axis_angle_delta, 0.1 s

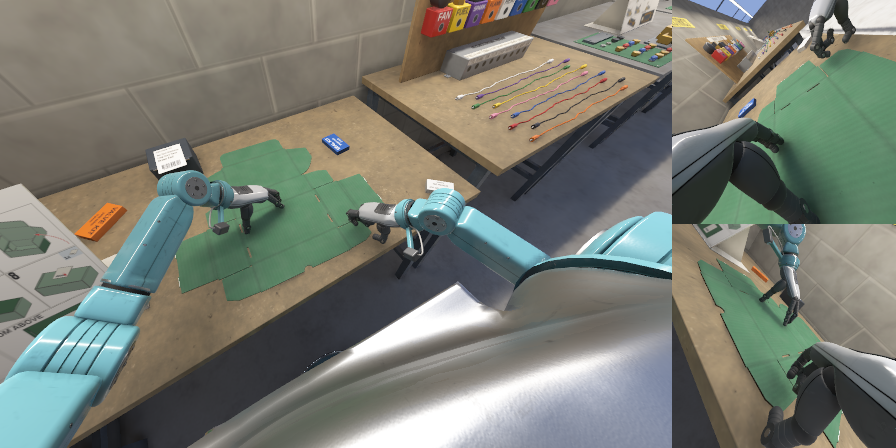R 394 -250 12, 15 8 -98, 87 46 17, 29, tips 16 16 107, 16 77 107, 6 44 74. L 566 -27 15, 3 -3 -100, -33 94 -4, 96, tips 16 12 123, 21 -106 124, 5 -101 126. Base. Head -28 56. Camera 148 -33 522, 49 -26 -83, -47 -88 0

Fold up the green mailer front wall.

right position: 0.4 0.0 -1.2; rotation: -0.62 0.78 -0.13 0.1; gripper: 2.9; thumb: 0.0 0.0 0.0; index: 0.0 0.0 0.0; middle: 0.0 0.0 0.0
left position: -0.3 0.4 -1.8; rotation: 0.75 0.63 0.19 2.6; gripper: 8.5; thumb: 0.4 -1.1 0.3; index: 0.0 0.0 0.0; middle: -0.1 0.6 0.3
base: 0.0 0.0 0.0
